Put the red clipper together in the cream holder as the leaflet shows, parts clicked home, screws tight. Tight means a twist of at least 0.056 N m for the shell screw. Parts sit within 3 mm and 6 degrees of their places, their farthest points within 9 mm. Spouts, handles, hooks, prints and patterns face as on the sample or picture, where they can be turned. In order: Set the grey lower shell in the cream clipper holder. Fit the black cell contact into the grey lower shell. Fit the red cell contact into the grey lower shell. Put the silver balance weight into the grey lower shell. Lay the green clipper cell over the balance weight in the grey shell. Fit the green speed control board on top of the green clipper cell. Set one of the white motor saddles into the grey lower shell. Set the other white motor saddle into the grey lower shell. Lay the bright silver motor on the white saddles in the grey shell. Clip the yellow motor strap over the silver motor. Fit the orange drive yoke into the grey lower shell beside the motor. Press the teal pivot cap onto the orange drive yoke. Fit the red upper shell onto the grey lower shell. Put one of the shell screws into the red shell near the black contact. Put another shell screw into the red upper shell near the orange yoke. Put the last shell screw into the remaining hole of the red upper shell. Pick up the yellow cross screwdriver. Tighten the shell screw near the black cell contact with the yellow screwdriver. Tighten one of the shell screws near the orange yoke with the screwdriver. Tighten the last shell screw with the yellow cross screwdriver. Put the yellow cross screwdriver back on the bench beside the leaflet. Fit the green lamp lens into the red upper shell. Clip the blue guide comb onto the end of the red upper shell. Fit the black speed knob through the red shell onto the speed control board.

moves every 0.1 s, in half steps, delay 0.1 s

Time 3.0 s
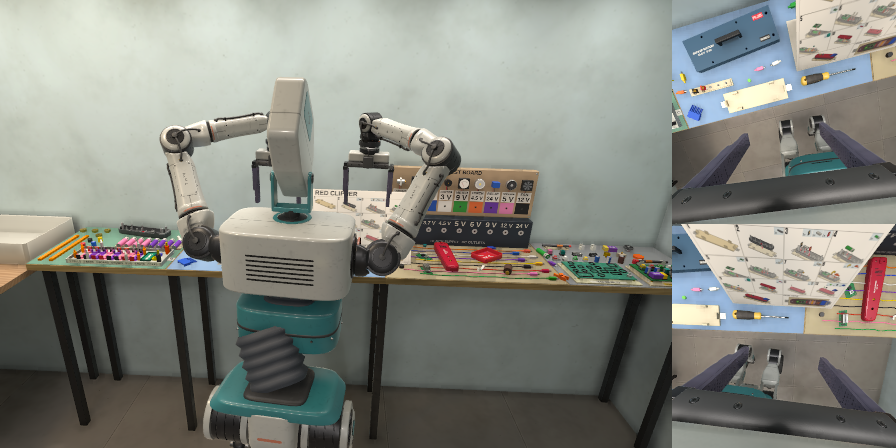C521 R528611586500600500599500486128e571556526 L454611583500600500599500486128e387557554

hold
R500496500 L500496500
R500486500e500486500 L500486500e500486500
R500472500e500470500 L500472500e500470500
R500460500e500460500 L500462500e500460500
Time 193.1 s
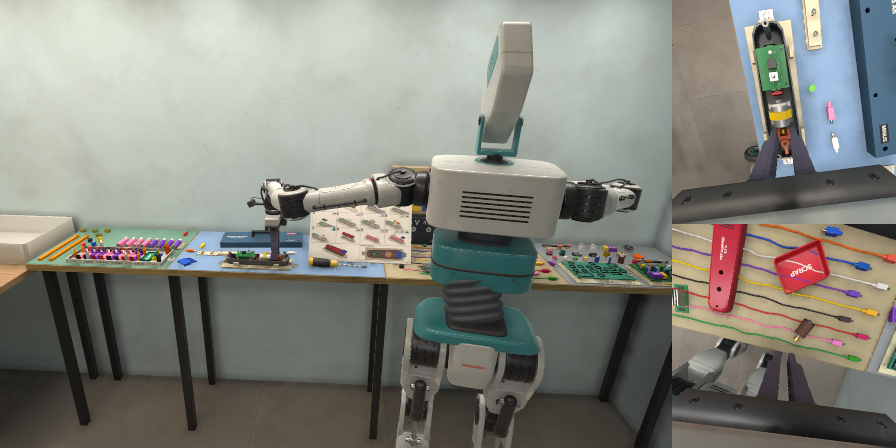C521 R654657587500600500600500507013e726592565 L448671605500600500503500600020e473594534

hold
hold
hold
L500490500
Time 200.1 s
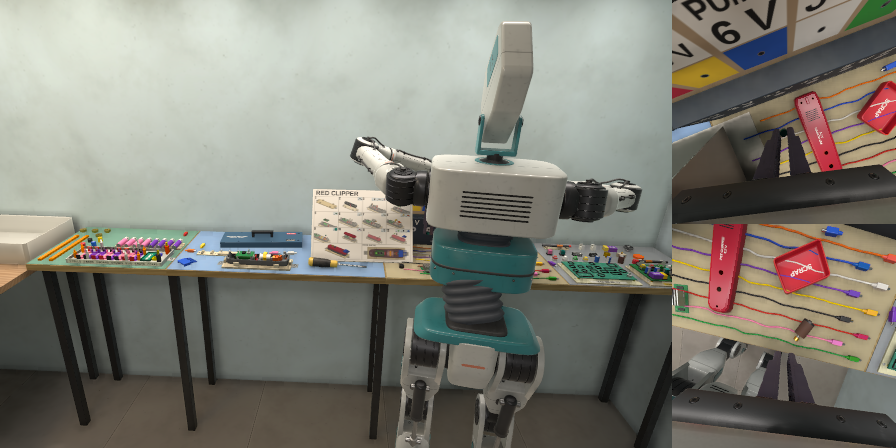C521 R654657587500600500600500507013e726592565 L595658641501599511595502470013e526571615

L463498415496582509500e457486481
L451498426494582508500
L437500439493582507500
L422500455494582506500
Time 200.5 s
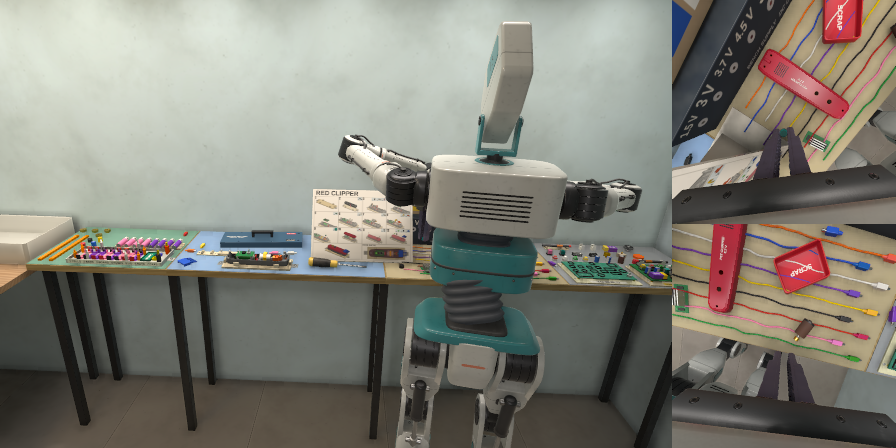C521 R654657587500600500600500507013e726592565 L588657625501600508565506424013e516569610

L411496467497584505500
L406496476497584505500e415506433
L402496481497582505500e418508424
L401496479497582505500e421520416
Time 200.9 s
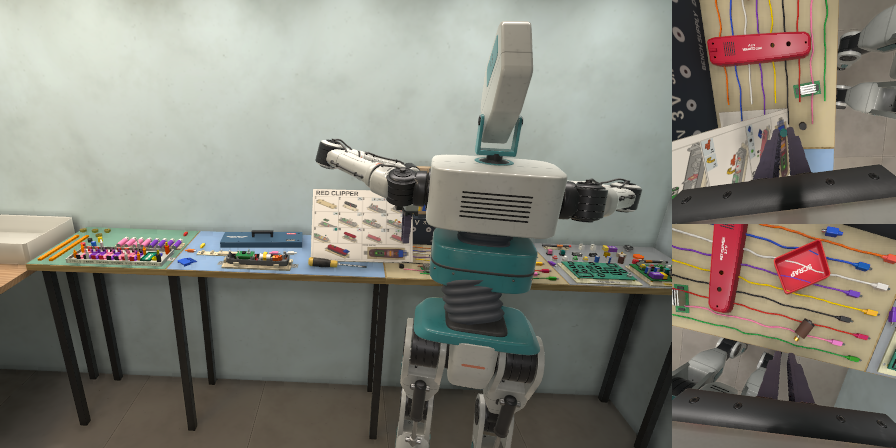C521 R654657587500600500600500507013e726592565 L566656616502600504499504400013e497571597

L401496479497582505500e430524410
L406498476497580505500e442526411
L419496470497574505500
L440496474498554503500
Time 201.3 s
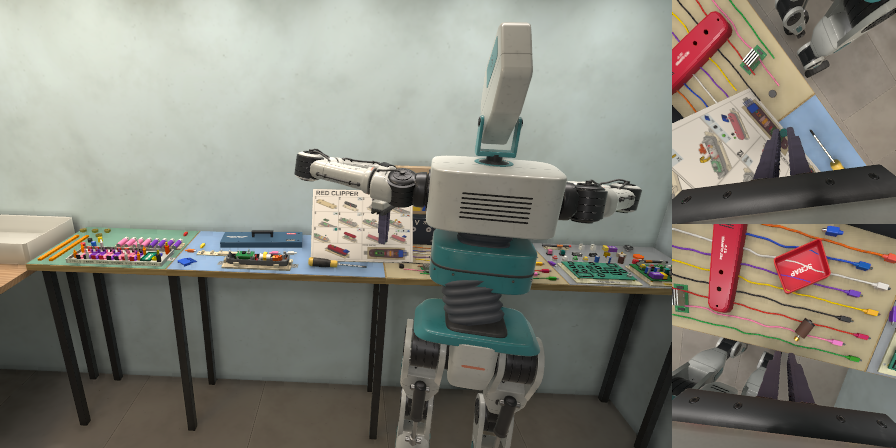C521 R654657587500600500600500507013e726593565 L545656611501600501442502418013e480577577

L465500481498534503500
L485500490499516502500
L497500498
hold
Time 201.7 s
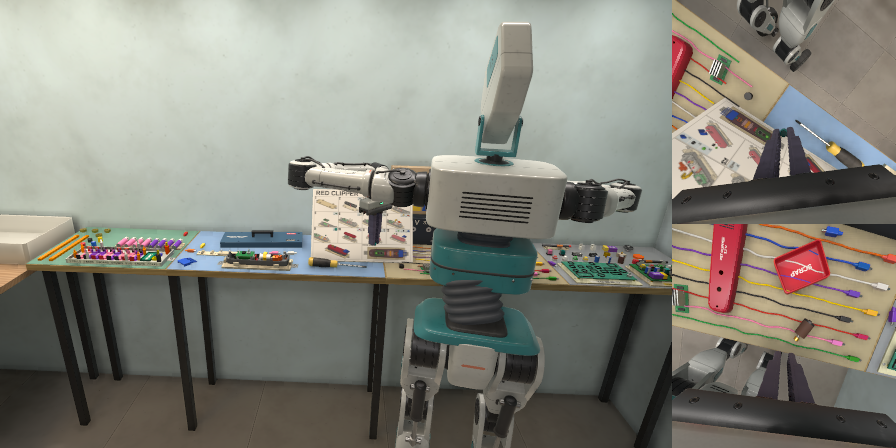C521 R654657587500600500600500507013e726592565 L538655607500600500426500433013e476581566

hold
L502500501 B500500502
B500500512
B500500528
L498500499 B500500544
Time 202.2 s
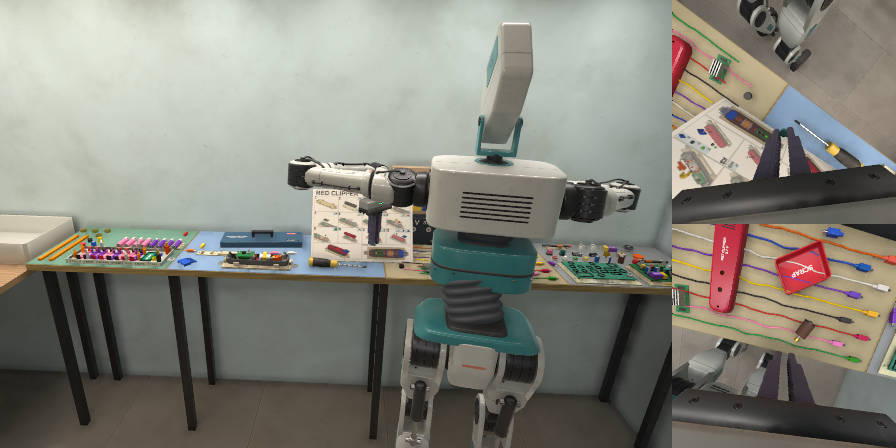C521 R653657588500600500600500508013e725592566 L537655607500600500427500432013e475581565

R497500501 B500500552
L498500499 B500500549
B500500536
B500500518
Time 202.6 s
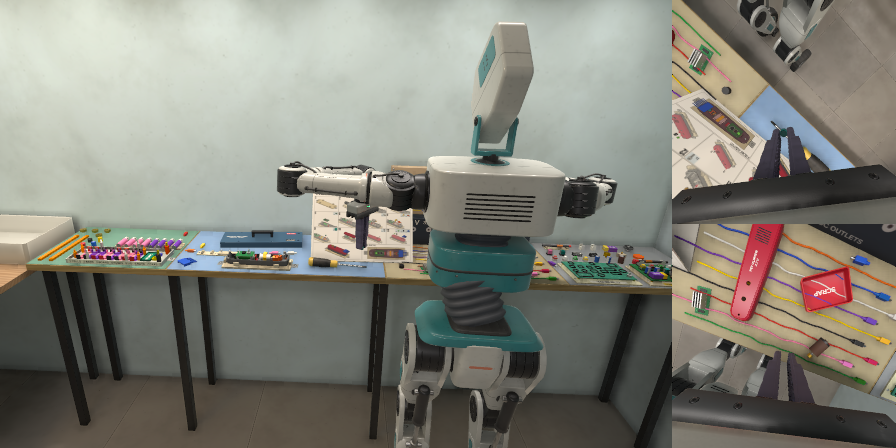C521 R642657594500600500597500522013e716592583 L525655596500600500437500422013e469581545

R503500499 L503500502499502502500
hold
L500500500
hold
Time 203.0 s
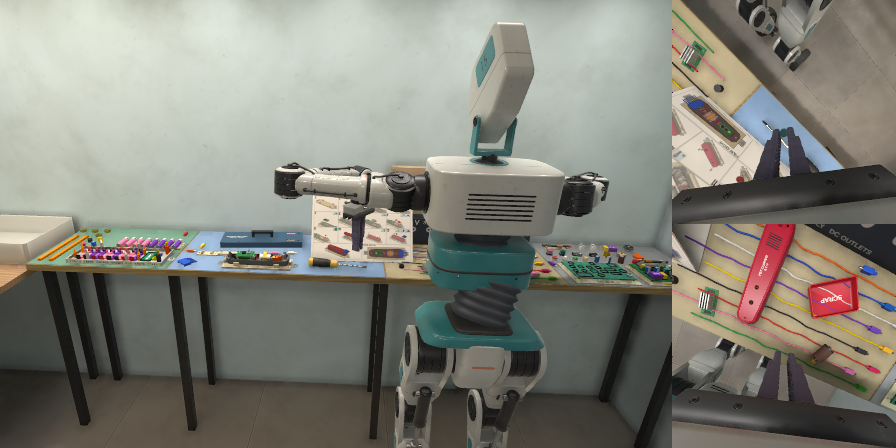C521 R640657595500600500597500525013e714592587 L523655594500600500439500421013e469581542

hold
hold
L484500502500496500500
L463502504498492499500
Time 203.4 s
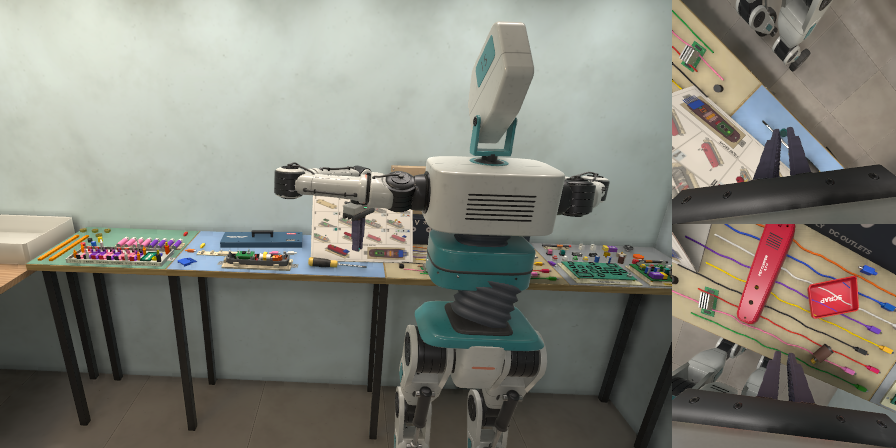C521 R640657595500600500597500525013e715592587 L523655593500600500439500421013e469581542

L434504509499484497500
L409504514499476497500
L392504517498472496500
L385504517498472496500
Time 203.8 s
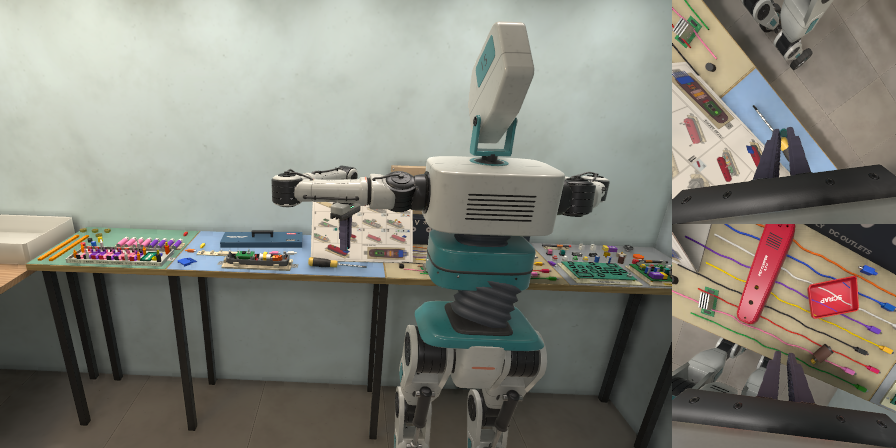C521 R640657595500600500597500525013e715592587 L509656595502600499449500414013e468585532

L384504519499472497500
L384504519499472497500e502508487
L383504521499470497500e501508498
L383504521499470497500
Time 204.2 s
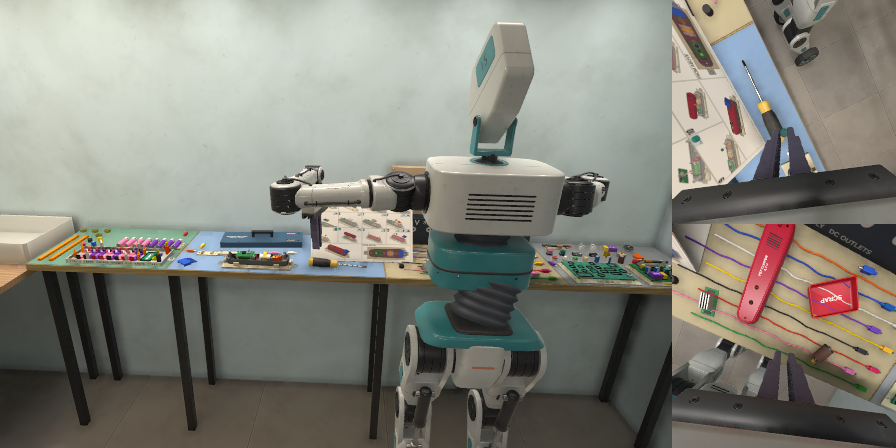C521 R640657595500600500597500525013e715592587 L483657599507600498469501405013e468587526

L386504520499472497500
L391506519498474499500
L415512516498480499500
L445520511498486499500
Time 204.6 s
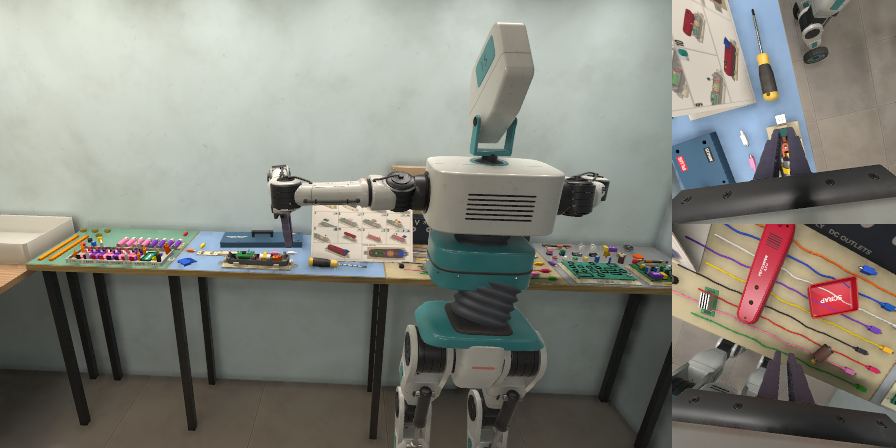C521 R640657595500600500597500525013e715592587 L458658603511599499490500400013e468586530

L471526507
L491526503501498503500
L499516502
hold
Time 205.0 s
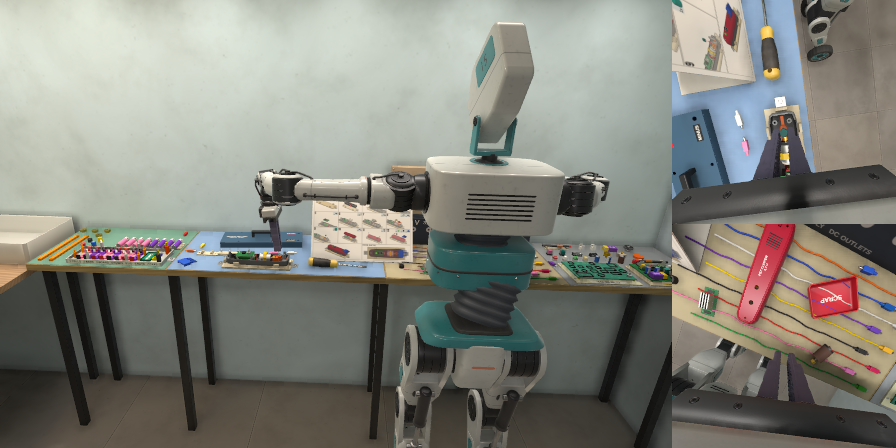C521 R640657595500600500597500525013e715592587 L450663604511599499497500400013e468584535

hold
hold
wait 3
L502508501
L502516501501500498500
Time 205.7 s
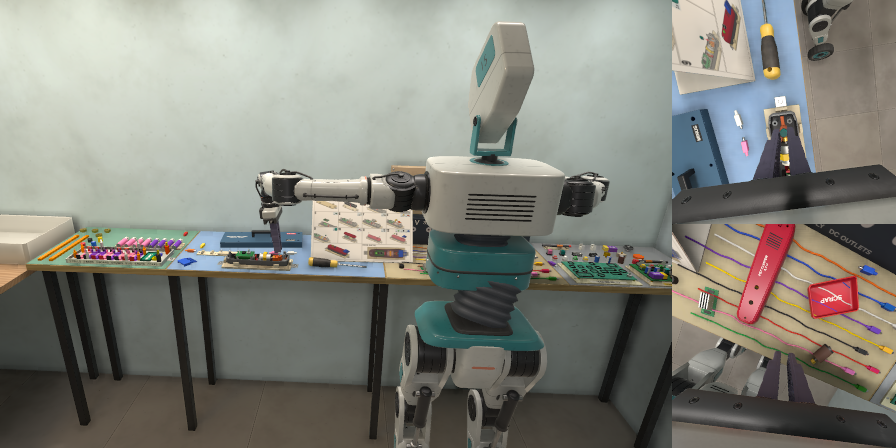C521 R640657595500600500597500525013e715592587 L450664604511599500497500400013e468584535

L500520500
L500520500
L501518498
L500518500
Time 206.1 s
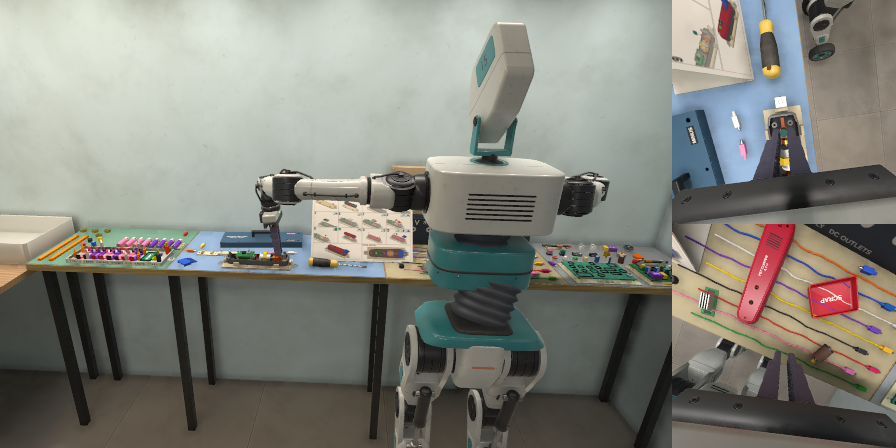C521 R640657595500600500597500525013e715592587 L451667604512599500497500400013e468584536

L501520498
hold
hold
L500512500
L500506500
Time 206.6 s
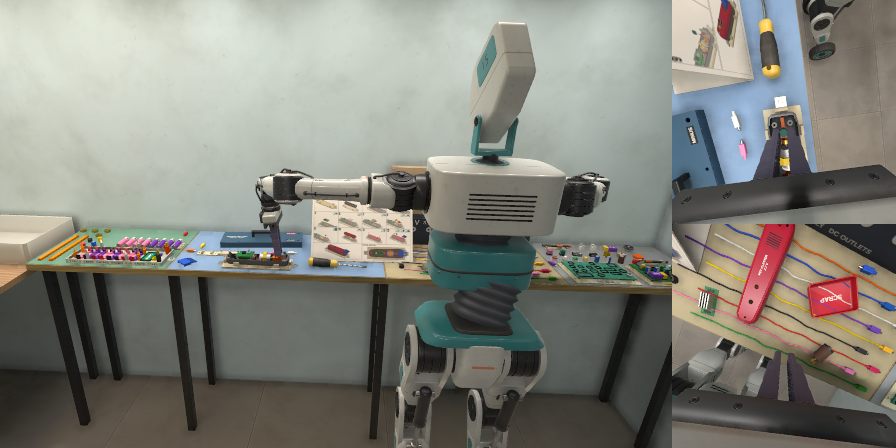C521 R640657595500600500597500526013e715592587 L451667604511599500497501400013e468584536

L500504500
L500500500
hold
L502498501
hold
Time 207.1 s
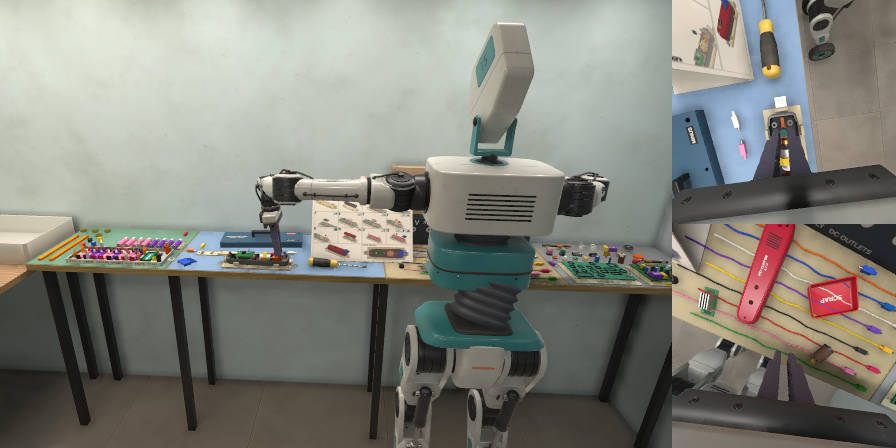C521 R640657595500600500597500525013e715592587 L451667604512599500497500400013e468584536

hold
L500498500500500500510
L500498500500500500506
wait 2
L500500500
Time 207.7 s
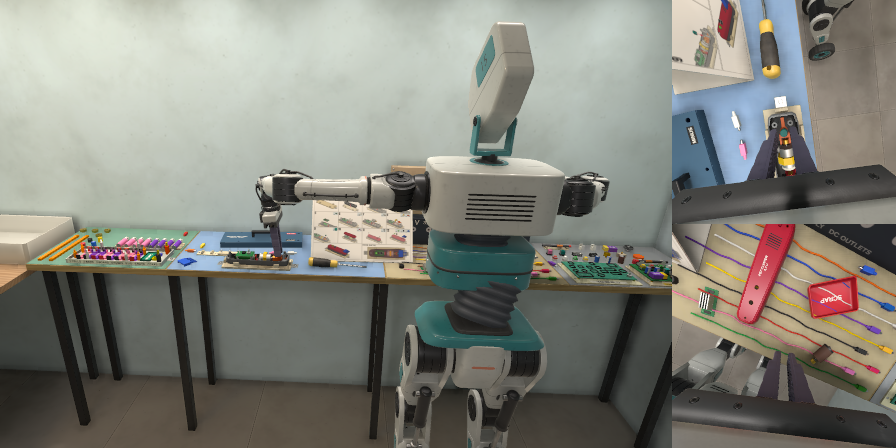C521 R640657595500600500597500525013e715592587 L451667604511599500497500400023e468584536

hold
L500492500
L500476500
L516466498500504500540
